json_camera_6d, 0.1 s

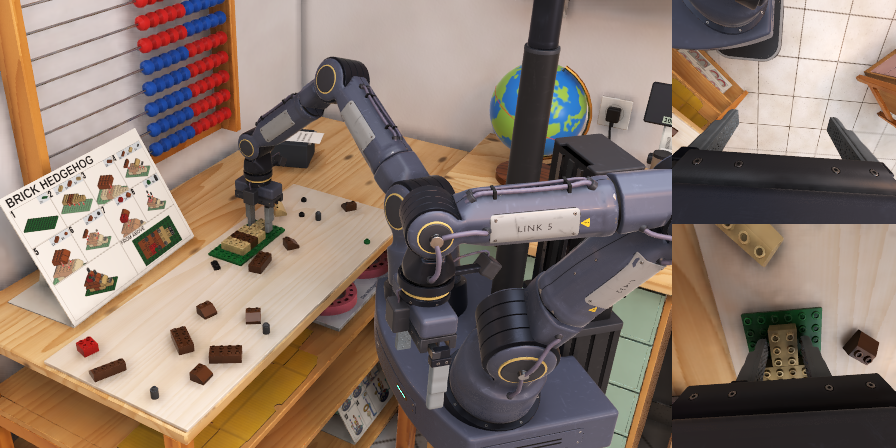R -190 1 1970, -1 86 50, 87 26 -42, 40. L 109 191 1040, -1 87 50, 26 48 -84, 110. Base. Camera 1021, 1 -87 -50
{"right": {"position": [-0.190, 0.001, 1.970], "rotation": [0.490, -0.432, 0.757, 0.872, 0.256, -0.418], "gripper": 0.040}, "left": {"position": [0.109, 0.191, 1.040], "rotation": [0.966, -0.118, 0.231, 0.259, 0.484, -0.836], "gripper": 0.110}, "base": [0.000, 0.000, 0.000]}

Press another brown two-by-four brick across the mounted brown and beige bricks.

{"right": {"position": [-0.189, -0.007, 1.965], "rotation": [0.489, -0.430, 0.759, 0.872, 0.255, -0.418], "gripper": 0.045}, "left": {"position": [0.109, 0.191, 1.040], "rotation": [0.966, -0.118, 0.231, 0.259, 0.485, -0.835], "gripper": 0.110}, "base": [0.000, 0.000, 0.000]}
